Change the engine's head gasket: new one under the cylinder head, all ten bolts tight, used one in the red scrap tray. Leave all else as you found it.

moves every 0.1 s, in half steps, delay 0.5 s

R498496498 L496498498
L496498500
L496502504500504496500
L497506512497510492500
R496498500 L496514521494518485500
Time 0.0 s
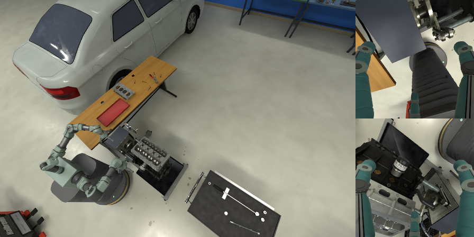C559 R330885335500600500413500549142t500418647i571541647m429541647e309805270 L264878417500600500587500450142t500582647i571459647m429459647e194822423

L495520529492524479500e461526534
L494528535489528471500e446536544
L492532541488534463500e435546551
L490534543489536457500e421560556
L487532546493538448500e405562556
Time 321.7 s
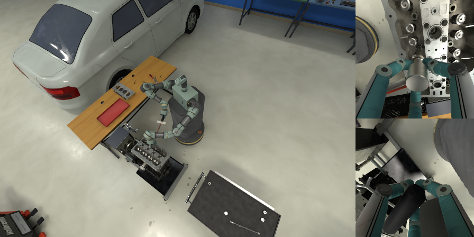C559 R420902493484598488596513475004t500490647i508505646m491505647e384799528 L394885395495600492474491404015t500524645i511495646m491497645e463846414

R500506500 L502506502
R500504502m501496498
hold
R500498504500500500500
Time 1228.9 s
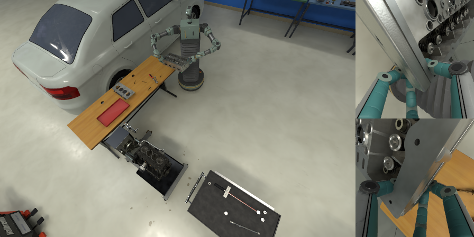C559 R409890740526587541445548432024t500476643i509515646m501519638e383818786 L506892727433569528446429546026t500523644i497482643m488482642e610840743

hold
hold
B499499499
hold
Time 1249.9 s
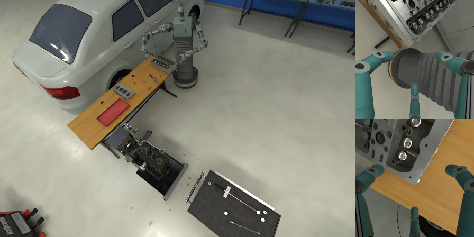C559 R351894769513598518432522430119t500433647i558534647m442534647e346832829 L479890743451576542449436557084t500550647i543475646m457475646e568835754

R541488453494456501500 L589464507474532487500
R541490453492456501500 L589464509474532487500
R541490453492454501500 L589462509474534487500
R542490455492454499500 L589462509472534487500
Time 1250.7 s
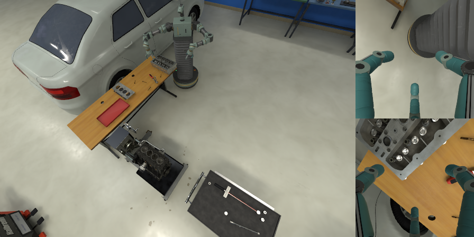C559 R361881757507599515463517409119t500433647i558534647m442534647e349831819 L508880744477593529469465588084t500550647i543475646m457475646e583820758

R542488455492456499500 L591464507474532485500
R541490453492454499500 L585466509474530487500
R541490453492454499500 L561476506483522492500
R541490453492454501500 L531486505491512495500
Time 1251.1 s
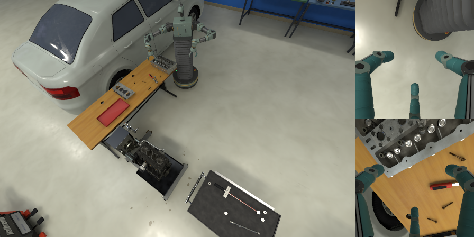C559 R368880748503599512493513401119t500433647i558534647m442534647e354834809 L525873745491598515488484598084t500550647i543475646m457475646e595812766

R539490454494456501500
R539490454494456501500e533504454
R539492454494456499500e534502456
R540490456492454499500e534504458
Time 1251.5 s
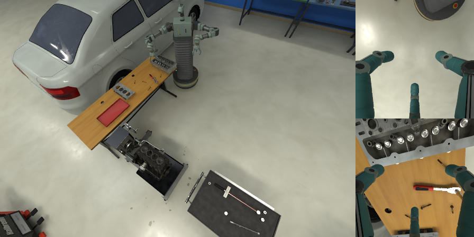C559 R374879740501600509517508402119t500433647i558534647m442534647e357835803 L539868745499600502503498600084t500550647i543475646m457475646e603809772

R542490455492454499500e538510458
R538490458492458499500e536506460
R527494471494470501500e529506469
R513494487
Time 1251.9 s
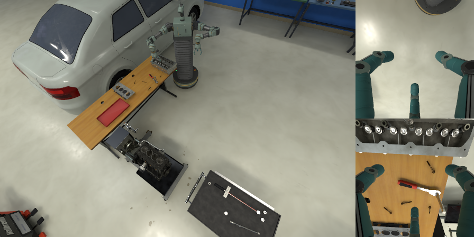C559 R382878730499600505546504411119t500433647i558534647m442534647e363837793 L541868745501600500507500600084t500550647i543475646m457475646e605808774

hold
hold
hold
hold
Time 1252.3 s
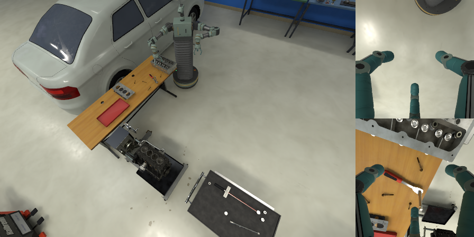C559 R388877723500600501565501424119t500433647i558534647m442534647e368838788 L541867745501600500507500600084t500550647i543475646m457475646e605808774

hold
hold
R500498500
hold
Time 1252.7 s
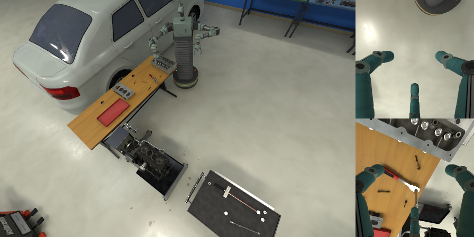C559 R388876722499600500568500427119t500433647i558534647m442534647e369838787 L541867745501600500507500600084t500550647i543475646m457475646e605808774

hold
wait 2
B502505497
B507515492
B512527485
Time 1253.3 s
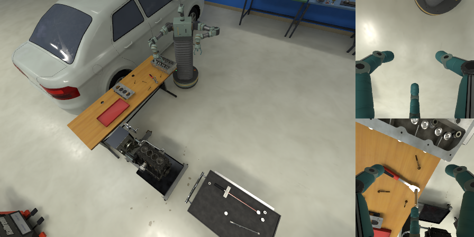C559 R388876722499600500568500426119t500433647i558534647m442534647e369838787 L541867745501600500507500600084t500550647i543475646m457475646e605808774

B518538479
B522547473
B526554469
B529560466
B531563464
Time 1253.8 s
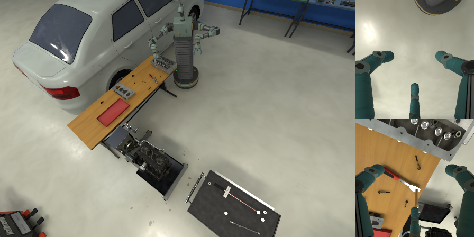C559 R389877722500600499566500425119t500433647i558534647m442534647e373838786 L542867742501600500509500600084t500550647i543475646m457475646e609808769

B532565462
B531564462
B530562464
B527556468
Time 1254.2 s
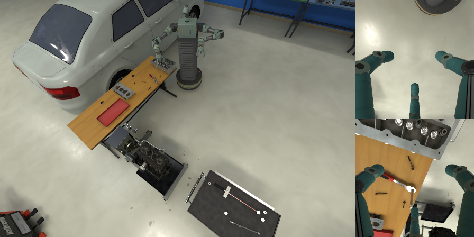C559 R400876718499600500560500420119t500433647i558534647m442534647e388838785 L555868726501600500516500599084t500550647i543475646m457475646e621808749

B524550472
B519541477
B515532482
L495496507 B509520488
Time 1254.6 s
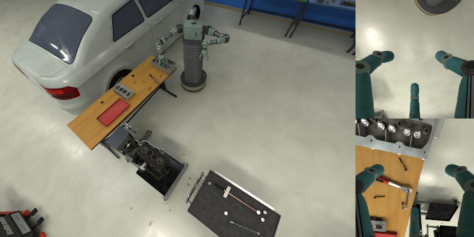C559 R409876715499600500552500415119t500433647i558534647m442534647e401838783 L564868708501600500526500597084t500550647i543475646m457475646e631808728

B505510494
B504504496
B510504492
B517508485
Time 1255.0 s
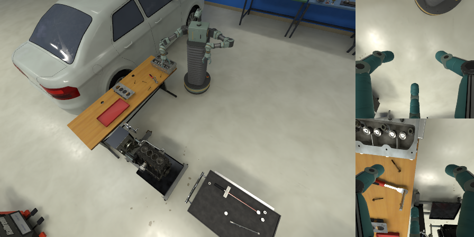C559 R418876710499600500546501411119t500433647i558534647m442534647e415838779 L572868692500600500533500595084t500550647i543475646m457475646e640808705

B525512479
B533516474
B540519469
B545522464
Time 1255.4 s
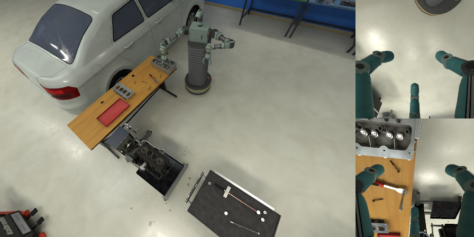C559 R418876710499600500544500410119t500433647i558534647m442534647e418838778 L572867689501600500535500594084t500550647i543475646m457475646e641808699

B549523460
B552524457
B555525455
B556526454
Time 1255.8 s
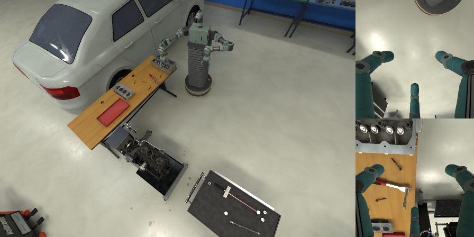C559 R414876706499600500539500408119t500433647i558534647m442534647e418838774 L565868676501600500540500592084t500550647i543475646m457475646e636808684

B557527454
B556526455
B554525456
B550523459
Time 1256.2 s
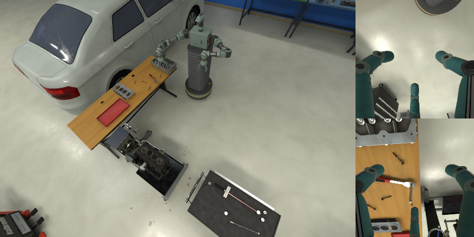C559 R405876701499600500528500404119t500433647i558534647m442534647e417838768 L552868654501600500550500587084t500550647i543475646m457475646e624808655

B545522463
B540519467
B534516472
B527513477
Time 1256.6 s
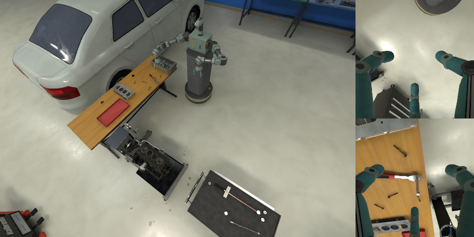C559 R394876695499600500516501401119t500433647i558534647m442534647e414838761 L534868630501600500561500580084t500550647i543475646m457475646e606808623

B520510484
B512506490
B506503496
B503502498
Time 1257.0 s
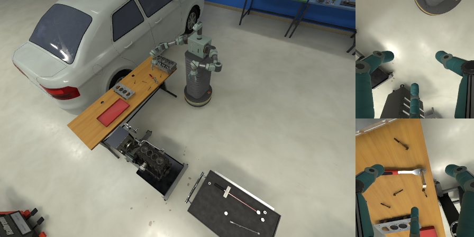C559 R385876693499600501506501400119t500433647i558534647m442534647e412838756 L518868614501600500568500573084t500550647i543475646m457475646e588808598

B506503497
B512504494
B518506492
B522508490
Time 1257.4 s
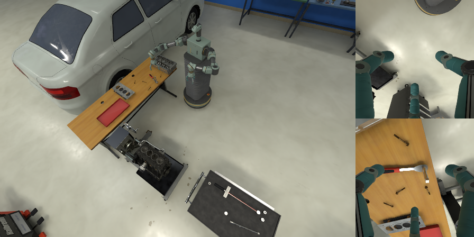C559 R381877692499600501502501400119t500433647i558534647m442534647e410838754 L511868607501600500571499570084t500550647i543475646m457475646e578808587

B527510488
B531511486
B535513484
B539514482
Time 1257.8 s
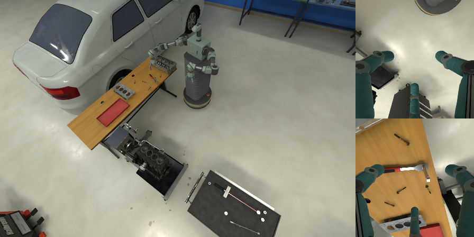C559 R379876691499600500500500400119t500433647i558534647m442534647e409838751 L508867605500600499572500569084t500550647i543475646m457475646e574808582

B543515481
B546516479
B549517478
B552518476
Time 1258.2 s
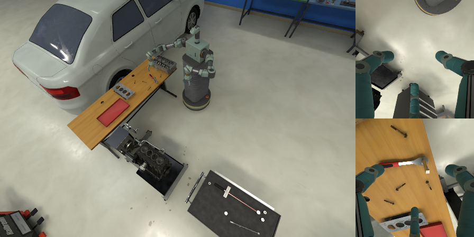C559 R373877686499600500497500400119t500433647i558534647m442534647e406838746 L499868596501600500574500567084t500550647i543475646m457475646e566808573

B555519475
B557520474
B558520474
B559521474
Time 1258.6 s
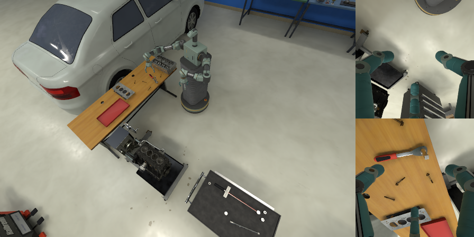C559 R363876679499600500492500400119t500433647i558534647m442534647e399838738 L484868582501600500578500563084t500550647i543475646m457475646e551808557

B560521473
B560521473
B560520473
B559520473
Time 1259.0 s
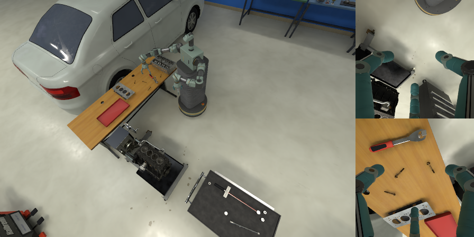C559 R350876671499600500485500401119t500433647i558534647m442534647e390838728 L464868566501600500582500557084t500550647i543475646m457475646e529808537

B558520473
B557520474
B555520475
B553519476
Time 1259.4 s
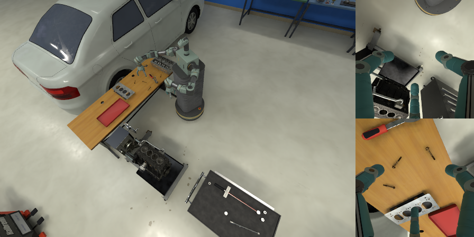C559 R335876663499600501477500403119t500433647i558534647m442534647e380838717 L441868550501600500586500551084t500550647i543475646m457475646e504808516

B550518477
B547516479
B544515480
B541514481
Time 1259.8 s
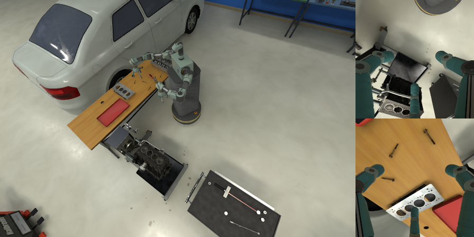C559 R321876657499600501470500405119t500433647i558534647m442534647e369838708 L418868537501600500590500544084t500550647i543475646m457475646e478808498

B537513483
B532512485
B528510488
B524509489
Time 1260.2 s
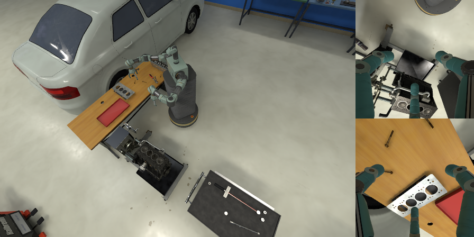C559 R307876652499600501464501407119t500433647i558534647m442534647e359838700 L397868526501600500592500539084t500550647i543475646m457475646e454808483

B519507492
B514505493
B509503496
hold
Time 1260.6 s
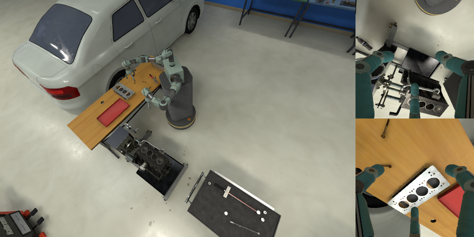C559 R298877650499600501460500408119t500433647i558534647m442534647e351838695 L381868520501600500594500534084t500550647i543475646m457475646e436808474

B504502497
B510504493
B520508488
B529511483
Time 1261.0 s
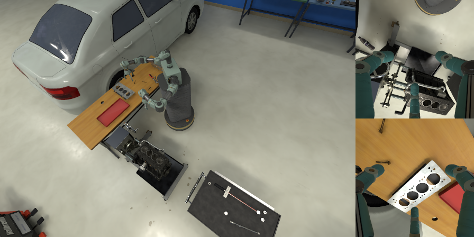C559 R293877649499600501458501409119t500433647i558534647m442534647e346838692 L373868516501600500595500532084t500550647i543475646m457475646e424808469

B537514478
B544516473
B549517470
B552518468
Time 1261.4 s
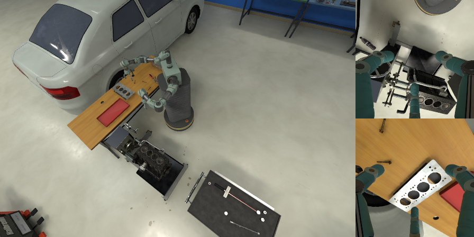C559 R292876650499600500456500410119t500433647i558534647m442534647e344838690 L370867516500600499595500531084t500550647i543475646m457475646e419808466

B554519467
B554519467
B552519468
B549518470
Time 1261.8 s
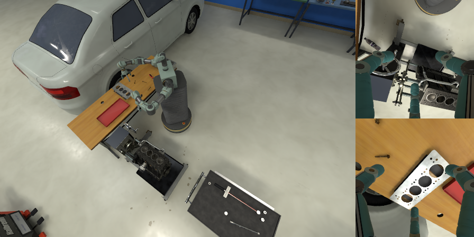C559 R281877649500600501451501413119t500433647i558534647m442534647e338838687 L351868511501600500597500525084t500550647i543475646m457475646e402808461

B544516473
B538514477
B530511482
B522508486
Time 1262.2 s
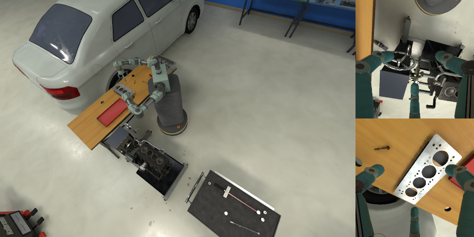C559 R268876651499600501444500417119t500433647i558534647m442534647e329838685 L326868507500600499599500516084t500550647i543475646m457475646e372808452

B513504492
hold
hold
hold
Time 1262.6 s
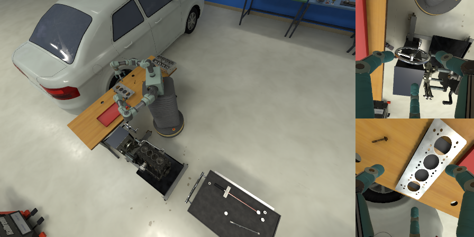C559 R258877653500600501438501422119t500433647i558534647m442534647e321838682 L305868505501600500600499509084t500550647i543475646m457475646e346808447

hold
hold
hold
hold
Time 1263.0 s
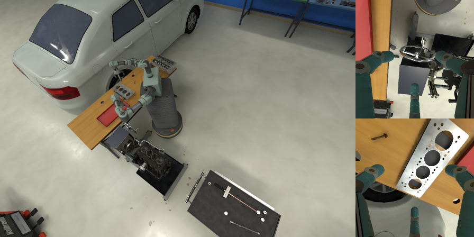C559 R255877654500600501436501423119t500433647i558534647m442534647e318838682 L299868506500600499600500507084t500550647i543475646m457475646e337808446

hold
hold
hold
hold
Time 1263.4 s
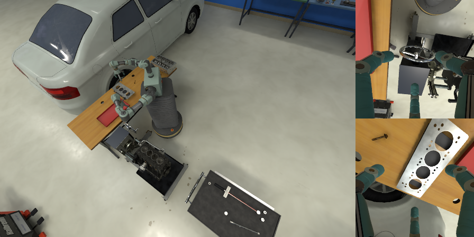C559 R255877654500600501436500423119t500433647i558534647m442534647e317838681 L299868506500600499600500507084t500550647i543475646m457475646e336808446

hold
R495534492t500505500i494496500m506496500
R488570485498498502500t500510500i490494500m510494500
R484602478m509495500
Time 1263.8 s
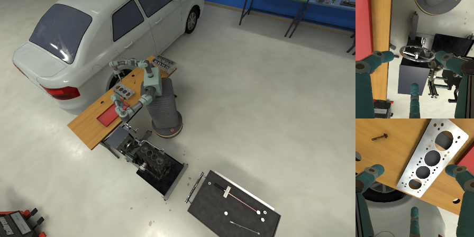C559 R255876654500600501436500423119t500433647i558534647m442534647e317838682 L299868506500600499600500507084t500550647i543475646m457475646e336808446

R482604480496498502500t500507500i496498500m504498500
R488594483t500498500i495497500m505498500
R495584490t500511500i480488498m520488498e505562467
R500576496t500501500i499500500m501500500
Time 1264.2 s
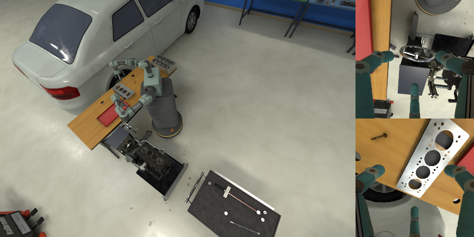C559 R255879653499600501436500423112t500435647i555532647m445532647e317838681 L299868506500600499600500507084t500550647i543475646m457475646e336808446

R502574500t500506500i496498500m504498500
R502574500t500497499i510506500m490506500
R502568500t500498500
R502548500
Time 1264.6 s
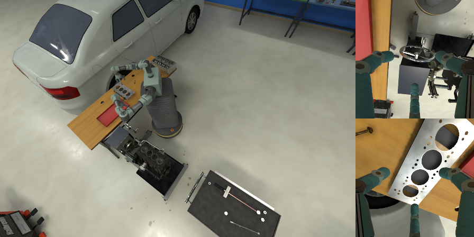C559 R252897650499600499437499422095t500442647i547527647m453527647e317851676 L299868506500600499600500507084t500550647i543475646m457475646e336808446

hold
hold
hold
hold
